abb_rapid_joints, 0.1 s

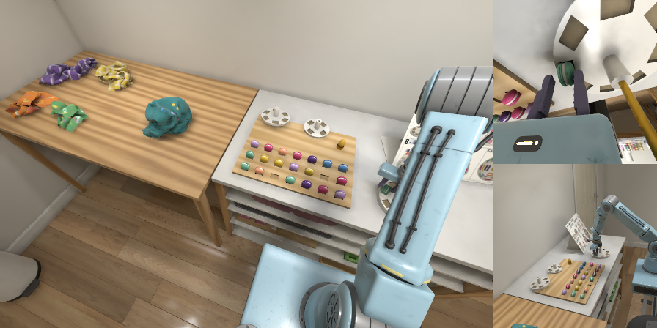R joints 0 47 -27 109 26 38 134, 522 -162 51, -1 -1 -100, -25 -97 1, 32. Torso joints 535. Base. Camera 8 209 712, 54 20 -82, 34 -94 0
MoveAbsJ [-0.1,46.9,-26.7,109.2,26.3,38.0,134.2], vmax, fine, tool0;
g_MoveTo 31.8;
Set_torso [535.2];
Set_base [0.0,0.0,0.0];

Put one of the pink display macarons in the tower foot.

MoveAbsJ [-2.0,42.8,-27.5,109.3,20.6,41.5,130.4], vmax, fine, tool0;
g_MoveTo 34.8;
Set_base [0.0,-0.2,0.0];
